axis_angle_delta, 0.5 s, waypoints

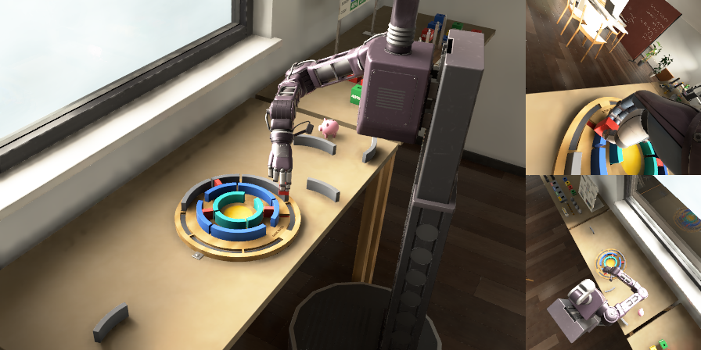R 286 135 899, 0 3 -100, -28 96 3, 9, tips 13 29 104, 20 51 105, 6 51 106, -8 34 51, -17 31 47. Base. Camera -19 1441 1847, 22 -79 -56, -96 -29 3

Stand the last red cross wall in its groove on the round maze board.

position: -1.2 2.6 -0.4; rotation: 0.17 0.03 0.98 4.1; gripper: 0.0; thumb: 0.2 1.6 -0.6; index: -0.1 -0.8 -0.2; middle: -0.1 -0.8 -0.4; ring: 0.0 0.0 0.0; little: 0.1 0.0 0.0
base: 0.0 0.0 0.0
